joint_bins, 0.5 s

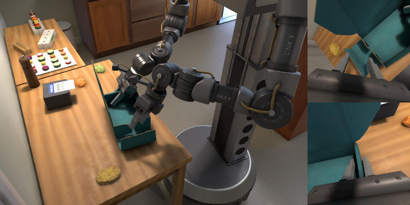R joints 5 6 -49 83 39 -46 15, 499 -101 25, 70 -2 -72, -3 -100 0, 25. L joints 11 22 -46 108 -9 -77 3, 464 139 99, 51 -5 -86, -72 -56 -40, 54. Torso joints 858. Base. Camera 625 727 707, -27 -71 -65, -93 37 -2

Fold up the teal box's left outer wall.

128 128 128 128 128 128 128 57 113 133 141 125 147 160 154 125 128 128 128 128
